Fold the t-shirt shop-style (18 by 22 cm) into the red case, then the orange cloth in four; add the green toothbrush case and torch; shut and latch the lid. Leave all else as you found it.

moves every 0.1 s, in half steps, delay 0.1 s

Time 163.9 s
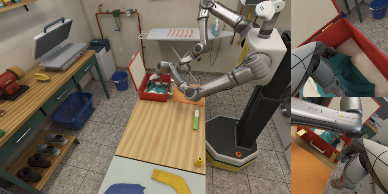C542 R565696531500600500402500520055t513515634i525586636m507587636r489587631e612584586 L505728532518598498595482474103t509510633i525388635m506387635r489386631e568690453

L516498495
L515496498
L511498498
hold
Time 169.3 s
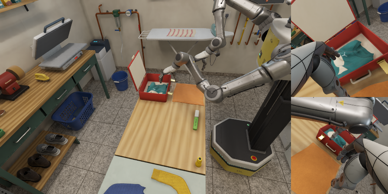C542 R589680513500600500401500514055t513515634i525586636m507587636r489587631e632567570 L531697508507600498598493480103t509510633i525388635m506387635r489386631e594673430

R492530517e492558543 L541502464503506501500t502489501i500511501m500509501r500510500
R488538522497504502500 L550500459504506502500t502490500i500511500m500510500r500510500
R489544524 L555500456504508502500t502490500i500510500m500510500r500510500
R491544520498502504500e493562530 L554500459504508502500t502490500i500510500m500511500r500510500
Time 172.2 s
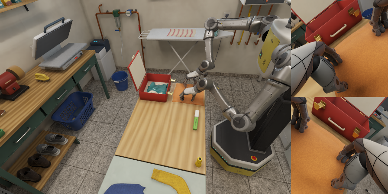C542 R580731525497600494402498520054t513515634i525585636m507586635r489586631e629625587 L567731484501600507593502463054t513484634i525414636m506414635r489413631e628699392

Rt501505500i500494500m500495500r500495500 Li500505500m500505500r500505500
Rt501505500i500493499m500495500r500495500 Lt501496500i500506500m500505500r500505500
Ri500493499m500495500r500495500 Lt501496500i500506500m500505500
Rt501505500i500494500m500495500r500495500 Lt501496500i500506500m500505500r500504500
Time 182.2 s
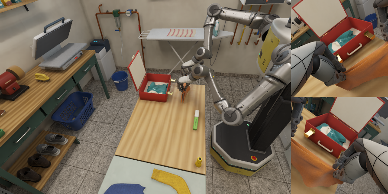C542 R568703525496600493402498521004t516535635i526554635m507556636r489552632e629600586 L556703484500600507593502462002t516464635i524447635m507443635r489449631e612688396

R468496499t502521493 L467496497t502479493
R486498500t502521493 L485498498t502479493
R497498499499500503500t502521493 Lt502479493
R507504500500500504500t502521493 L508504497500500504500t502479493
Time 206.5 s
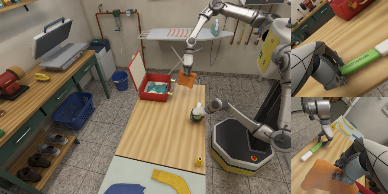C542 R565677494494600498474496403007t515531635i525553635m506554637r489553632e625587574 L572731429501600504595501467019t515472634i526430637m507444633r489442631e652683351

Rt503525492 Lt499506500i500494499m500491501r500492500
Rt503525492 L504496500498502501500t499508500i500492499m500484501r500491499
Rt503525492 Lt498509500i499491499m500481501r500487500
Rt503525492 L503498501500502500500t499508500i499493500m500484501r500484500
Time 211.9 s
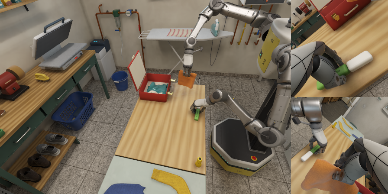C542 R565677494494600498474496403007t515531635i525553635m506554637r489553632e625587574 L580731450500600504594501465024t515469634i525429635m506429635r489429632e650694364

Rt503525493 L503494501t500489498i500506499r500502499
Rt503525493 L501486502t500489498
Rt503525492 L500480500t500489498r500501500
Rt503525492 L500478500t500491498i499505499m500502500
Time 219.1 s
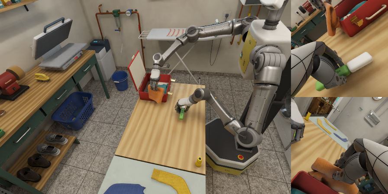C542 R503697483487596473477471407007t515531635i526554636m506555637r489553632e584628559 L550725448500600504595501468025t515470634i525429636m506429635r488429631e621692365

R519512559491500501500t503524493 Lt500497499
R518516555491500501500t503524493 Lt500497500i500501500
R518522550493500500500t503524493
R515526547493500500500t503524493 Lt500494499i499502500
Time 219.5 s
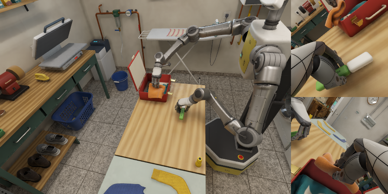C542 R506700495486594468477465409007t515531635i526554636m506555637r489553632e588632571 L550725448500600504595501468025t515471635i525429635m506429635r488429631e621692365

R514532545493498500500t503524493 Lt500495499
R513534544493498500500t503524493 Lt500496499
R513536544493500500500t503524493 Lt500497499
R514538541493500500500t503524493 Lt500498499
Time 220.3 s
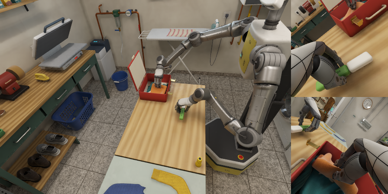C542 R511715512486591460478458412007t515532635i526554636m506555638r489553632e596647579 L550725448500600504595501468026t515471634i524429635m506429635r488430631e621692365

R510532527t503524493 Lt500492498m500502499
R507520519t503524493 Lt500494499
R506508510t503524493 Lt500496499
Rt503524493 Lt500497499i500502499
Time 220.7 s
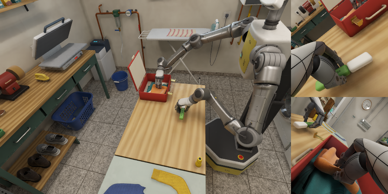C542 R512721518486590459478456413007t515531635i526554636m506555638r489553632e598652579 L550725448500600504595501468024t515470634i525429636m506429635r488430631e621692365

Rt503524493 Lt500497499m500501500
Rt503524493 Lt500497500
Rt503524493 Lt500497500i500501500
Rt503524493 Lt500496499
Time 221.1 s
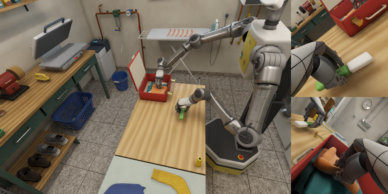C542 R512721518486590459478457413007t515531635i526554636m506555638r489553632e598652579 L550725448500600504595501468025t515471634i525429635m506429635r488430631e621692365

Rt502519495i498493498m500496497r500503500 Lt500496499
R504496502t499501498i501513502m501514500r500517502 Lt500497499
Rt497482499i500533501m500534501r500536501
R502494503t496477499i500534501m499533500r500536499 Lt500497500
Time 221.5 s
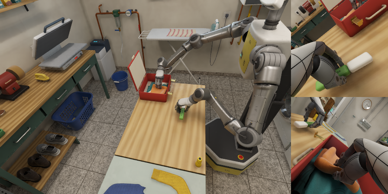C542 R512721518486590459478457413014t515531635i526559637m507563637r489564634e598652579 L550725448500600504595501468025t515471634i525429636m506429635r488430631e621692365

R502494503502500499500t497478499i499527497m499520497r500523497 Lt500498500
R505494504t498490499i499513497m500509497
hold
R504496502
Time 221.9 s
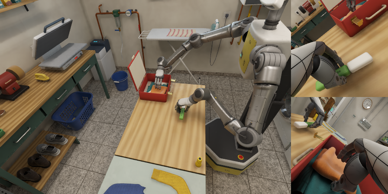C542 R513720518486590460478457412068t512508634i525593635m507592636r488594631e598651580 L550725448500600504595501468025t515471635i525429636m506429635r488430631e621692365

R504486507504500500500 L501490502
R505470511511500498500t500501500 L499480503501498502500
R510452520514506496500 L496470505500498504500
R515434528514514496500 L492462505502498506500
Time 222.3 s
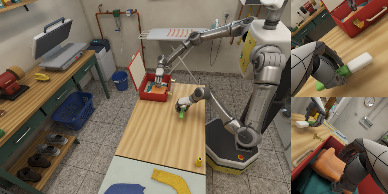C542 R513717520487592464477462410070t512508634i525594635m507593635r488594631e598647582 L550722449499600504595502469025t515471635i525429636m506429635r488430631e621692365

R523424537511522495500 L488456507502498506500
R528422541508528495500 L488458507500498504500
R528434544507530496500 L486462509499498503500
R528450544505530497500 L483466511500498504500
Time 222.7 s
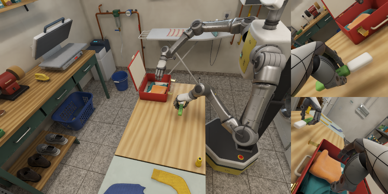C542 R517702528485596475460471413069t512508634i525594635m507593635r489594631e603630597 L547714450496600505595506470025t515471635i525429636m506429635r488430631e617691366

R535466544502532496500 L483468511
R542472544501536497500 L481470512502498503500
R549478545499536498500 L482472513
R556480543499536498500 L481472515500500504500
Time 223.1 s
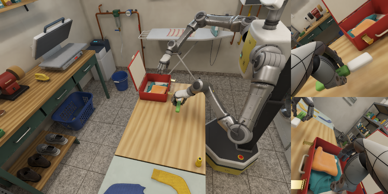C542 R524695538481596481439473426069t512508634i525594635m507593635r489594631e612618608 L542708452493600506596508472025t515471635i525429636m506429635r488430631e611691369

R561484540499536498500 L479474516500500504500
R562486539499536498500 L476478515500498504500
R563490536499536498500 L476480515
R559494534498536497500 L476482515502498503500
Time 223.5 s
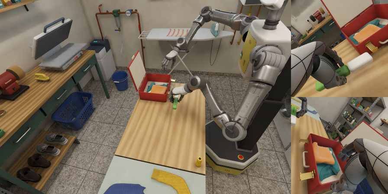C542 R537692547477596486421473445069t512508634i525594635m507593635r489594631e625611618 L537703456491599506595511472025t515471635i525429636m506429635r488430631e605690373

R555498531499536498500 L476486515
R554500530501536502500 L477490517500500504500
R553502528500536504500 L478490518e473494517
R552506526500536504500 L478490518501498502500
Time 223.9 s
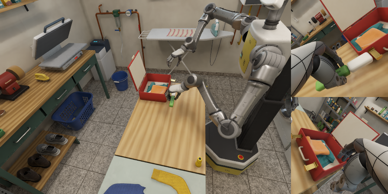C542 R548691554474596491409472469069t512508634i525594635m507593635r489594631e635608623 L532701459489599507595513473025t515471635i525429636m506429635r488430631e600690377

R551510525500536504500 L478492518501498502500
R550514523500538504500 L480492520
R549516518500538504500 L478492521500500504500
R548518517500536504500 L478494521
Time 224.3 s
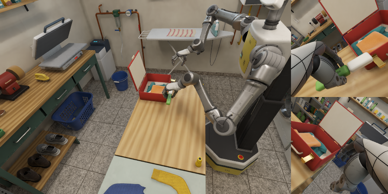C542 R558694560469595499405469495069t512508634i525594635m507593635r489594631e643613627 L527699464488599507595514473025t515471635i525429636m506429635r488430631e595689381

R542518514500532504500 L481496519502498503500
R532516510500524504500e492528495 L486496516
R519512504501514502500 L492498510
hold
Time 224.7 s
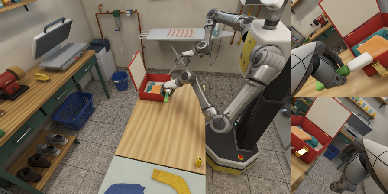C542 R566697564466594505407465515069t512508634i525594635m507593635r489594631e645620627 L523699468486599507595516474025t515471635i525429636m506429635r488430631e592690386

R503502498
hold
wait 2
R501498497 L501498497
R500498496
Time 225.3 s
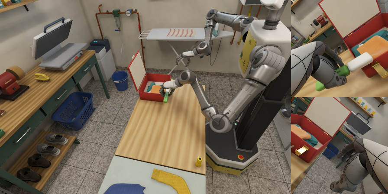C542 R567698564466594506407466516069t512508634i525594635m507593635r489594631e644620627 L523699468486599508595516474025t515471635i525429636m506429635r488430631e592690386

hold
L502498496
hold
L502498499
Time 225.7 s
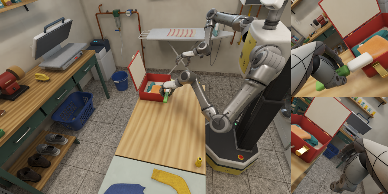C542 R566698563467594506407466516069t512508634i525594635m507593635r489594631e644621627 L523699468486599508595516474025t515471635i525429636m506429635r488430631e592690386

L499498503
L495496510
L489496521
L482496535499500503500
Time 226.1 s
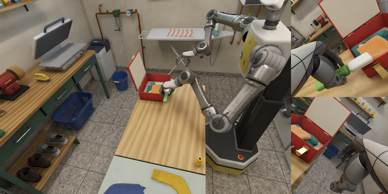C542 R566698563467594506407466516069t512508634i525594635m507593635r489594631e644621627 L522699469486599508595516474025t515471635i525429636m506429635r488430631e591689387

L477494545
L474494549502500503500
L473494550502500503500
L474496549
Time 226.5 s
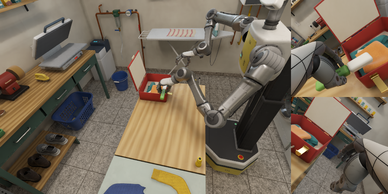C542 R566698563467594506407466516069t512508634i525594635m507593635r489594631e644621627 L517698478484598508595517474025t515471635i525429636m506429635r488430631e586689395

L474496549500500504500e473488543
L473496548
L473496548502500503500
L474496545502500503500
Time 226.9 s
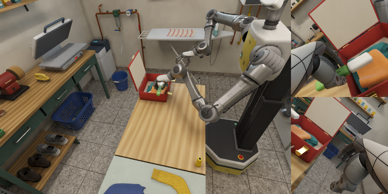C542 R566698563466594506407466516069t512508634i525594635m507593635r489594631e644620627 L511698487483598508595519474025t515471635i525429636m506429635r488430631e581687405

L473498548
L473498550500500504500
L471500551
L470502554
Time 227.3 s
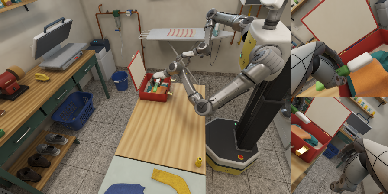C542 R566698563467594506407466516069t512508634i525594635m507593635r489594631e644620627 L504698499481598508595521475025t515471635i525429636m506429635r488430631e577685415

L470504554500500504500
L469506553
L472510549
L473512543502500503500
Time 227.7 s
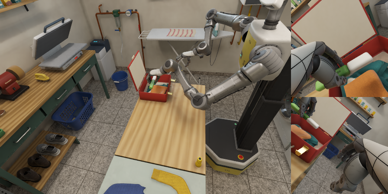C542 R566698564467594506407466516069t512508634i525594635m507593635r489594631e644620627 L497699511479598508594522474025t515471635i525429636m506429635r488430631e573682427

L475514535500500504500
L477520524e494486528
L481530515e498492520
L485546510e505502518
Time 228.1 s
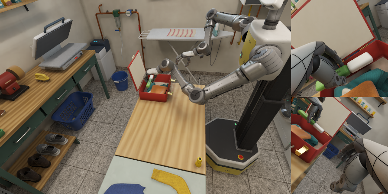C542 R566698564466594506407466516069t512508634i525594635m507593635r489594631e644620627 L491703520478597507594523474025t515471635i525429636m506429635r488430631e572679435

L488558507e509508518
L492560503e511510514
L497554499e512510511
L501544497
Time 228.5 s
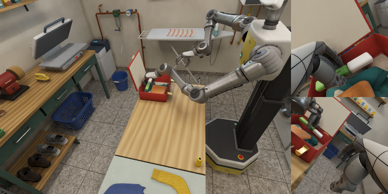C542 R566698564467594506407466516069t512508634i525594635m507593635r489594631e644620627 L488714522478597507594523474025t515471635i525429636m506429635r488430631e573680438

L500530496
L500514496
hold
hold
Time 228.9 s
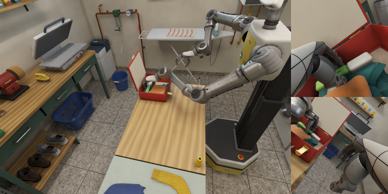C542 R566698564466594506407466516069t512508634i525594635m507593635r489594631e644620627 L488721522477597507594524474025t515471635i525429636m506429635r488430631e575682439

L502502496
L502506496
L503508498
L502506499
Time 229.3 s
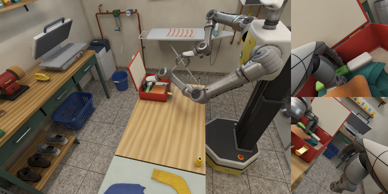C542 R566698564467594506407466516069t512508634i525594635m507593635r489594631e644620627 L488722522477597508594524474025t515471635i525429636m506429635r488430631e575682439

hold
L501500497501500502500
hold
hold
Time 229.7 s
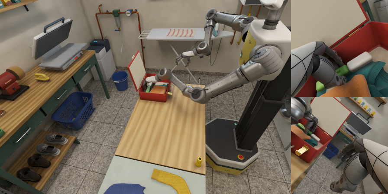C542 R566698564467594506407466516069t512508634i525594635m507593635r489594631e644620627 L488723522477597508594524475025t515471635i525429636m506429635r488430631e576682439

hold
hold
Lt500499499i500499500m500499500r500498500
Lt500503499i500496500m500496500r500495500
L503496498t499505500i500494500m500494500r500493500
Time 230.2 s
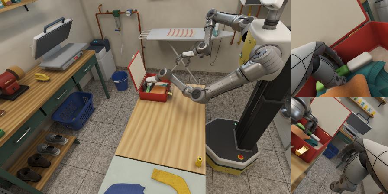C542 R566698564467594506407466516069t512508634i525594635m507593635r489594631e644620627 L488723522477597508594524475026t515471634i525428636m506428636r488428631e576682439

Lt499505500i500495500m500495500r500494500
hold
hold
hold
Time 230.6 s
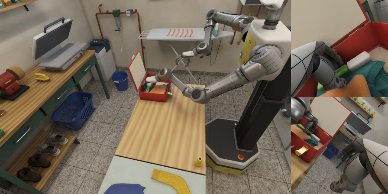C542 R566698564467594506407466516069t512508634i525594635m507593635r489594631e644620627 L488723522477597508594524475037t514476634i525422636m507423636r488422631e576682439

hold
hold
hold
hold
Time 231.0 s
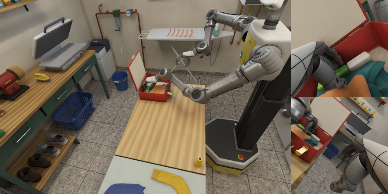C542 R566698564467594506407466516069t512508634i525594635m507593635r489594631e644620627 L488723522477597508594524475037t514476634i525422636m507423636r488422631e576682439

L501496497
L501488497
L501478497
L502466499
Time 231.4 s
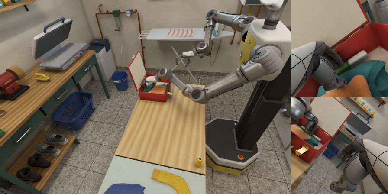C542 R566698564467594506407466516069t512508634i525594635m507593635r489594631e644620627 L488722522477597508594524475037t514476634i525422636m507423636r488422631e575682439

L503456498499500498500
L504452495500500496500
L506454494500500496500
L506462494500500496500
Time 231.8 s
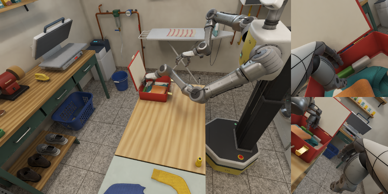C542 R566698564466594506407466516069t512508634i525594635m507593635r489594631e644620627 L488713521479597508594523475037t514476634i525422636m507423636r488422631e574680438

L504472495
L502486496499500498500e491488501
hold
hold
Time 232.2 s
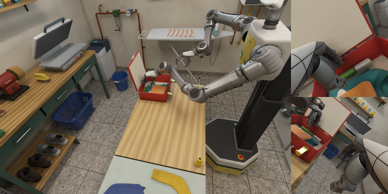C542 R566698564466594506407466516069t512508634i525594635m507593635r489594631e644620627 L489709521480598507594521474037t514476634i525422636m507423636r488422631e572679438

hold
L509478485501498497500t500501500i500499500m500499500r500499500
L519460469501496494500t499504500i500496500m500495500r500496500
L527446450499496491500t499507500i500493500m500493500r500493500
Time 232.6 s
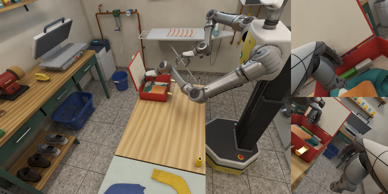C542 R566698564467594506407466516069t512508634i525594635m507593635r489594631e644620627 L490706519481598507595520475038t514477634i525422636m507422636r488421632e572678437

L533444436500496488500
L531458426501492490500
L530480420500488493500t500501500e506512446
L527492415501486494500
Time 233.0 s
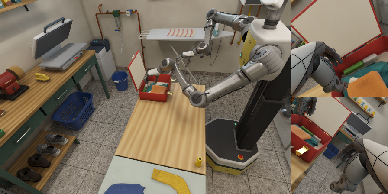C542 R566698563466594506407466516069t512508634i525594635m507593635r489594631e644620627 L496697506487599507597514480051t513483634i525415636m507416636r488415631e572680427

L522494408501484494500
L518494401501484494500
L516496398502484496500
L515496393502486496500e523510431
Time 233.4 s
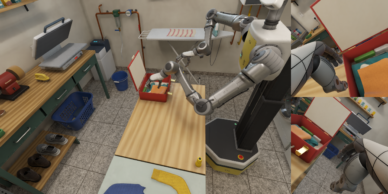C542 R566698564466594506407466516069t512508634i525594635m507593635r489594631e644620627 L501696487489599508599512491051t513483634i525415636m507416636r488414631e576684414

L514496392501486494500e523506428
L513496390501484494500e526504432
L513498390502484496500e531504433
R502498499 L515498389502486496500
